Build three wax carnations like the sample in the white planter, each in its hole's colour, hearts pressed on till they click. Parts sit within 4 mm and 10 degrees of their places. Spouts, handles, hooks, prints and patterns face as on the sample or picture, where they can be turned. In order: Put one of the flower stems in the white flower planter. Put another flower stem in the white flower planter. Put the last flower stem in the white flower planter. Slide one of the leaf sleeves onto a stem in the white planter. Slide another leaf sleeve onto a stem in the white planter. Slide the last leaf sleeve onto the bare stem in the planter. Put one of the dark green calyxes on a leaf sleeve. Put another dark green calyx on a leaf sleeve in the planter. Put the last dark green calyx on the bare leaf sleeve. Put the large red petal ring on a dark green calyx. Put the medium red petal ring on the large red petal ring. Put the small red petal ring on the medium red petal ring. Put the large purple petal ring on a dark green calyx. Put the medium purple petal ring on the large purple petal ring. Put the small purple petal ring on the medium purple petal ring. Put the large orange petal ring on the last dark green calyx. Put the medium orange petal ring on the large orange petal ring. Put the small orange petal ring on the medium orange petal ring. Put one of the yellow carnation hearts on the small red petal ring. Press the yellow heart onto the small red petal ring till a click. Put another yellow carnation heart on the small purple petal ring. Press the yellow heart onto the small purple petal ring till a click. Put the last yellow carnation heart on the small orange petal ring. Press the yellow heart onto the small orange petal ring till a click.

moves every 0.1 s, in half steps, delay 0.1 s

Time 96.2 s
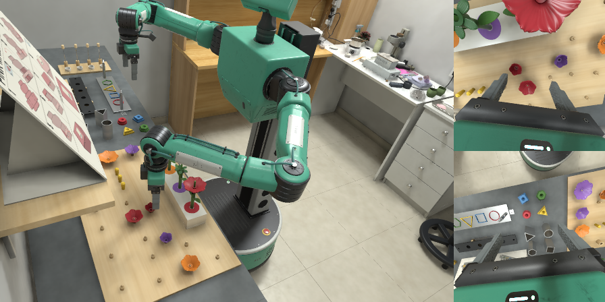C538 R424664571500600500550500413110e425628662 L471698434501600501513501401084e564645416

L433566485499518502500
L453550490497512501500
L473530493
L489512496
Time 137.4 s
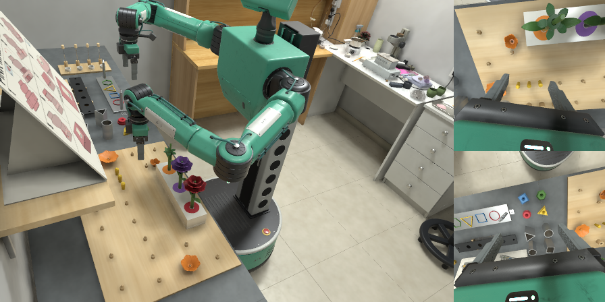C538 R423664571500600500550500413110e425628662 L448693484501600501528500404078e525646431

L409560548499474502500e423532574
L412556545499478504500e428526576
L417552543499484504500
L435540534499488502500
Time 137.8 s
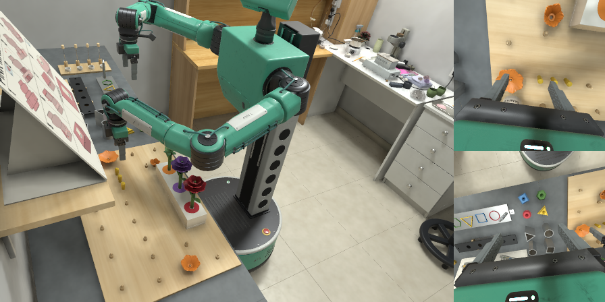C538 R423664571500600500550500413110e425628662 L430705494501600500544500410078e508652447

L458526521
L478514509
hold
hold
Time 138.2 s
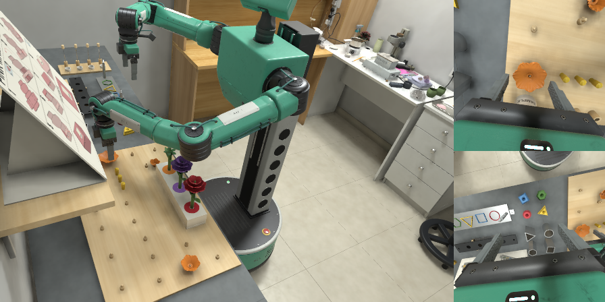C538 R423664571500600500550500413110e425628662 L416713500501600500551499414078e500655458

L503498499
hold
L502506501
L504520499
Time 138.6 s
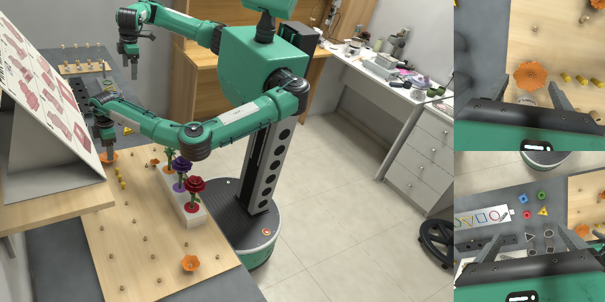C538 R423664571500600500550500413110e425628662 L416714500500600500551500414078e500655458

L504528499
L503528499
L503520499500502500500
hold
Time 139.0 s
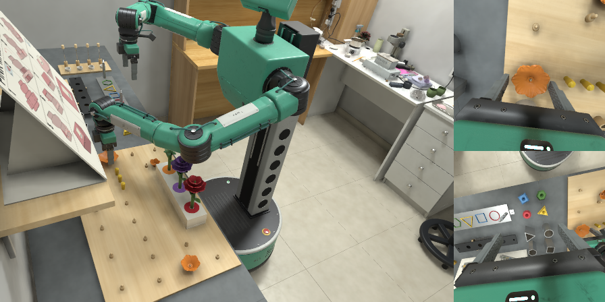C538 R423664571500600500550500413110e425628662 L416718500500600500551500414078e500658459

hold
hold
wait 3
L503496497
hold
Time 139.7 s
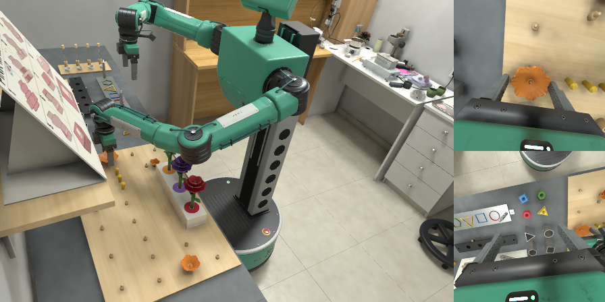C538 R423664571500600500550500413110e425628662 L416720500501600500550500413078e500659459

L504498499
hold
L502498501499500502493
hold
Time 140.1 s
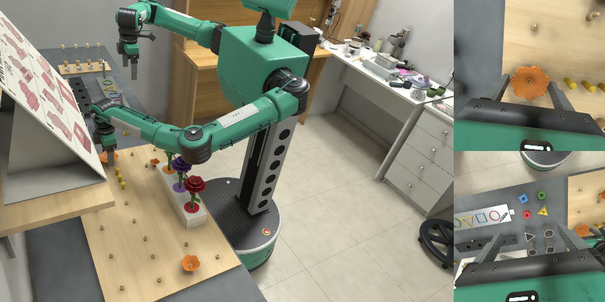C538 R423664571500600500550500413110e425628662 L417720500500600500550500413078e500659459

L503498499
hold
hold
L502496501
L502494501
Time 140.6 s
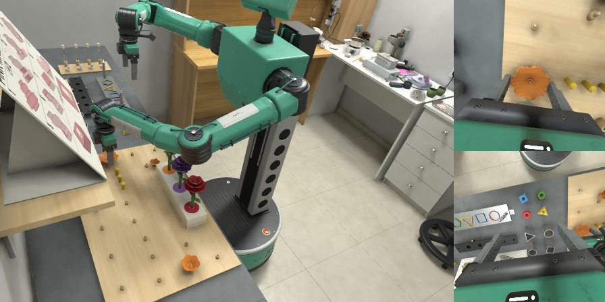C538 R423664571500600500550500413110e425628662 L417720500500600500550500413072e500659459

L503492499
L504490499
L504490499
L503490499
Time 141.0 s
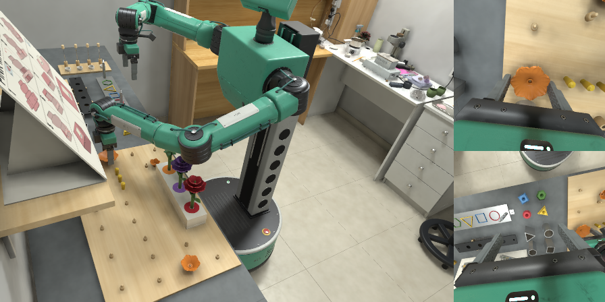C538 R423664571500600500550500413110e425628662 L417719500500600500550500413072e500658458

L502488501
L502484501
L503474499e496486501
L508462496e498478493
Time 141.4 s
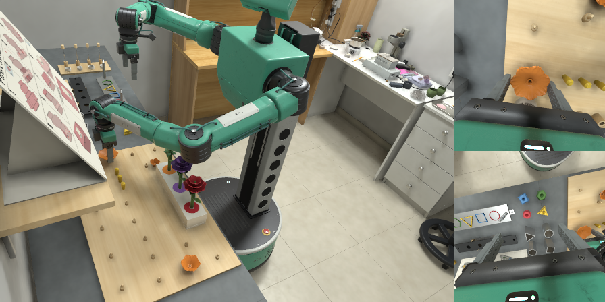C538 R423664571500600500550500413110e425628662 L416717500500600500550500413072e500657458

L532444488e515472469
L560430479
L583424470
L597428465501500498500
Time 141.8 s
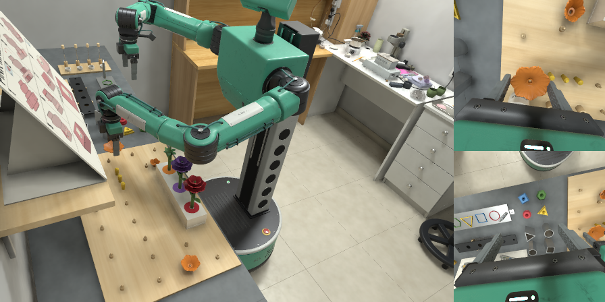C538 R423664571500600500550499413110e425628662 L423705498499600499550500413072e504651451

L603430462
L603430462
L603430462e569468442
L602430464e575466444
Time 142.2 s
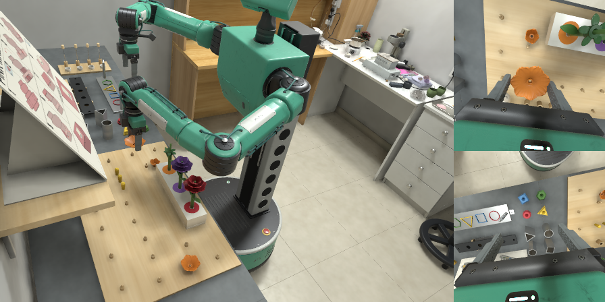C538 R423664571500600500550500413110e425628662 L444690490499600500550500413072e519646435

L597434465
L588446467
L563474478
L536500489
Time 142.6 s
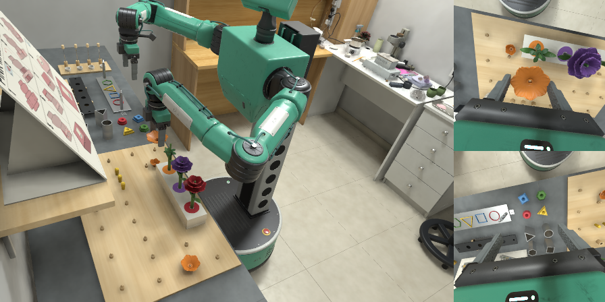C538 R424664571500600500550500413110e425628662 L467675482499600500550500413072e536639425

L517508495
hold
hold
L502498501
hold
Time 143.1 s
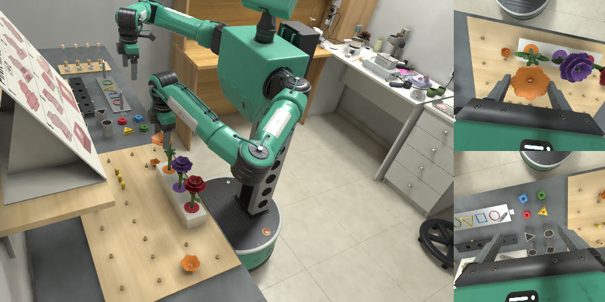C538 R423664571500600500550500413110e425628662 L470677481500600500550500413072e540640423

hold
hold
L502500501
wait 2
L502498501
hold
L509498505
L523500512
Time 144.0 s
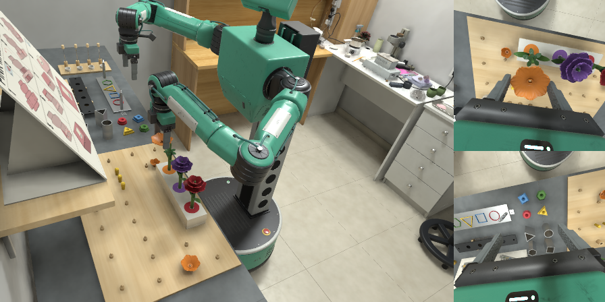C538 R423664571500600500550500413110e425628662 L469677481500600500550500413072e539640423

L532502518
L532504518498500499500
L525504513
L516504508
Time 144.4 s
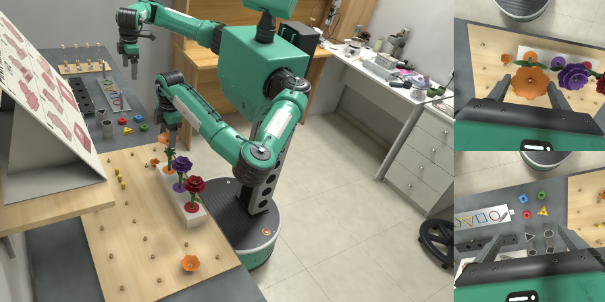C538 R424664571500600500550500413110e425628662 L474677484500600499550499413072e541640422

L509506503
L506512502
L504518501
L502522501
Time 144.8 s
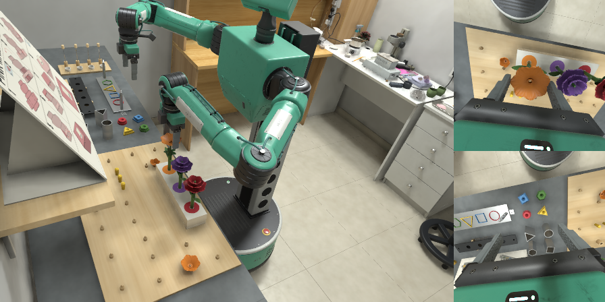C538 R423664571500600500550500413110e425628662 L477680486501600499550499413072e542642422

L502524501
L502522501
L502520501
L502516501
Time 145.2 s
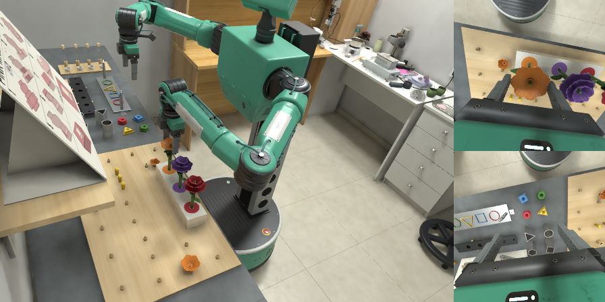C538 R423664571500600500550500413110e425628662 L477685486501600499550499413072e542644422

L502510501
hold
hold
hold
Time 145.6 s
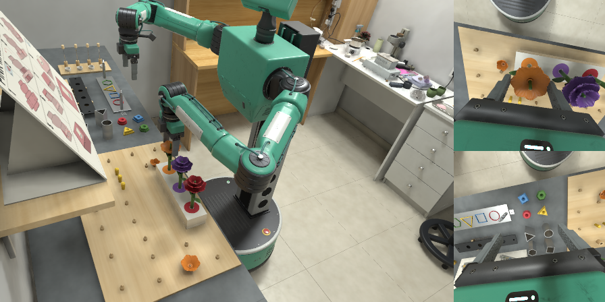C538 R423664571500600500550500413110e425628662 L477688486501600499550499413072e542646422

L502498501499500502511
hold
hold
hold
L503490499500498500500
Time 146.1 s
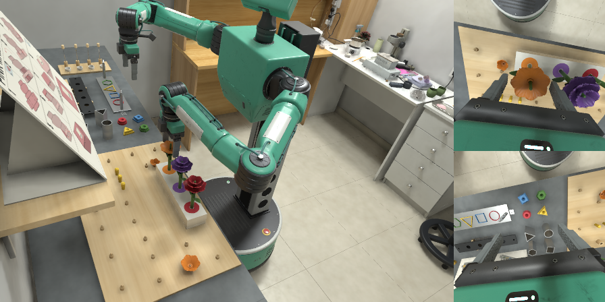C538 R423664571500600500550500413110e425628662 L477688486500600499550499413083e542646422

L503474499e499482497
L504446495500496500500
L507414486500494500500e504440495
Re499500497 L515410457500490500500e533428484
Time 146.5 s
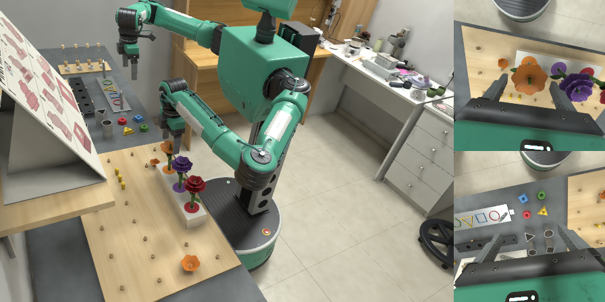C538 R423664571500600500550500413110e425628662 L477681485500600499551499414083e542642422

L526430420500488500500e568450475
L536466394500486500500
L540504381500484500500
L539526378500484500500
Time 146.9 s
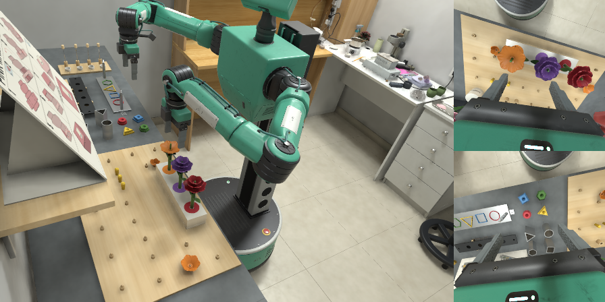C538 R424664571500600500550500413110e425628662 L482667470500600499559499419083e556631417

L538530382500482500500
L537530384500482500500
L540532382500482500500
L538532382500482500500e566502500
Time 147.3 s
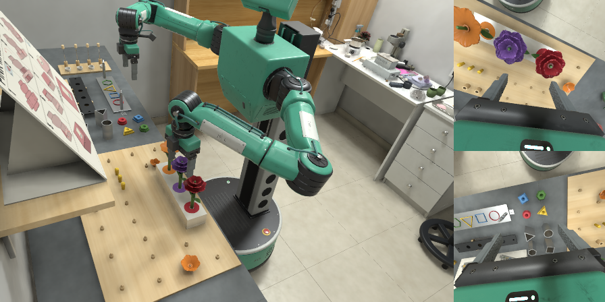C538 R424664571500600500550500413110e425628662 L489672446500600500568500427083e577635414

L537532384500482500500
L537532384498482499500
L538538386498484499500
L534552393499484502500
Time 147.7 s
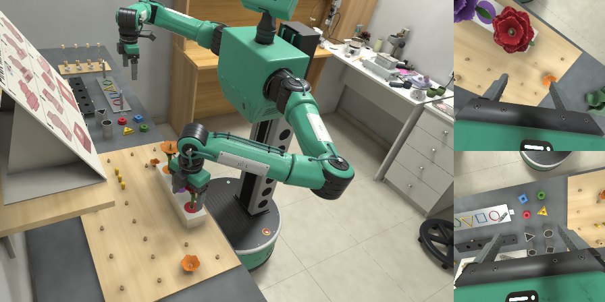C538 R424664571500600500550500413110e425628662 L499681416500600500579500438083e591637415

L531574407499486502500
L522592431498488499500
L513602458498490499500
L507590481497494501500
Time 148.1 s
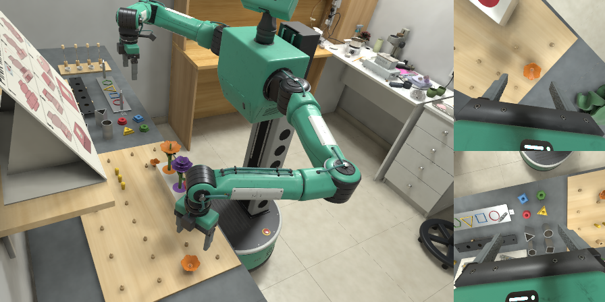C538 R424664570500600500550500413110e425628662 L506697395500600501585500447083e597641416

L503562497
L501532504500498500500
L501512504
hold
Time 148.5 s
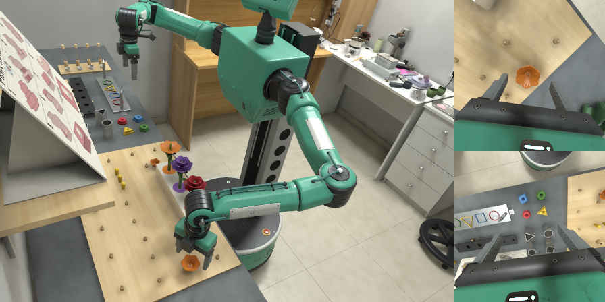C538 R424664570500600500550500413110e425628662 L507712392500600500587500450083e596645416

hold
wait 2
L499496502
L499496504
hold
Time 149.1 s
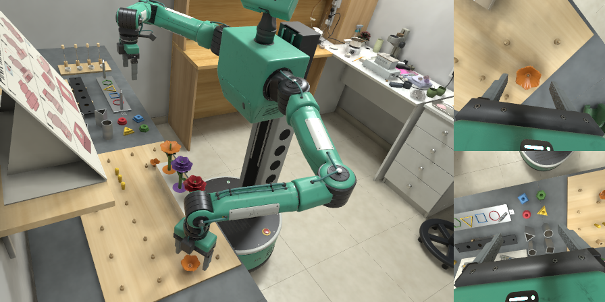C538 R424664570500600500550500413110e425628662 L506712392500600500587500450083e596645416

hold
hold
L497510501500500500475
L496522499
L498526499
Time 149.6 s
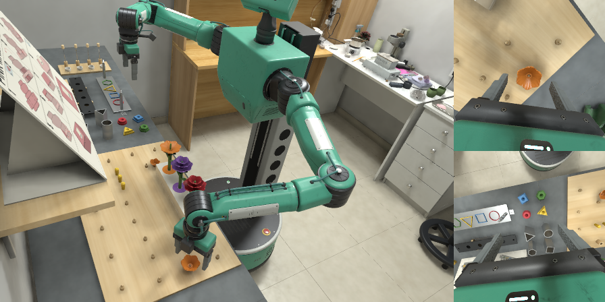C538 R424664570500600500550500413110e425628662 L506713392500600500587500450080e595645416

L501522503
L501512503
hold
hold
